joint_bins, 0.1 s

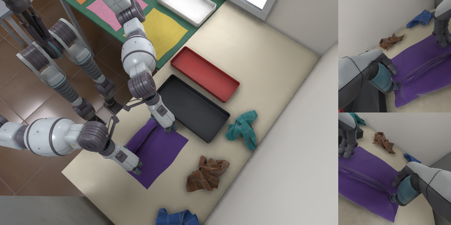R joints 14 27 -28 113 7 -75 36, 569 -153 32, -1 0 -100, 100 0 -1, 25, tips 21 35 153, 30 81 155, 6 81 154. L joints 18 20 -36 111 0 -78 41, 571 57 33, 0 -1 -100, -100 0 0, 26, tips 21 -35 153, 30 -81 155, 6 -81 155. Torso joints 568. Base. Camera 784 -165 1047, -21 27 -94, 78 63 0

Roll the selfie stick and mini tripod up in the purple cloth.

128 128 128 128 128 128 128 56 128 128 128 128 128 128 128 128 128 128 128 128 128 128 127 128 56 128 128 128 128 128 128 128 128 128 128 128 128 128
